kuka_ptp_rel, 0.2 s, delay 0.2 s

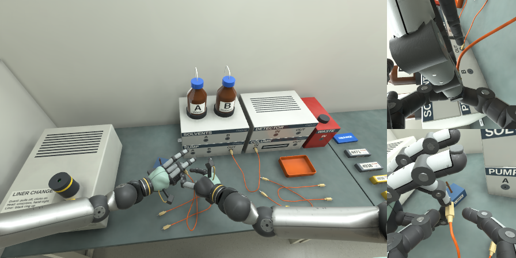R joints 29 48 -89 120 29 -31 144, 467 -20 170, 72 55 -42, 48 -84 -26, 27, tips 0 -24 145, 23 103 129, 0 21 146, -23 103 129. L joints 42 48 -95 106 16 1 48, 487 -8 167, 48 -84 -26, -13 23 -96, 5, tips 0 15 129, 23 -78 145, 0 -7 130, -23 -78 145. Torso joints 854. Base. Camera 132 -7 799, 66 -6 -75, -10 -100 0

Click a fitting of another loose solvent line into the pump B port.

R: GRIP(14.2)
R: SET_thumb({thumb_x 0.0, thumb_y 2.2, thumb_z 0.0})
R: SET_middle({middle_x 0.0, middle_y -2.9, middle_z 0.0})
L: GRIP(0.0)
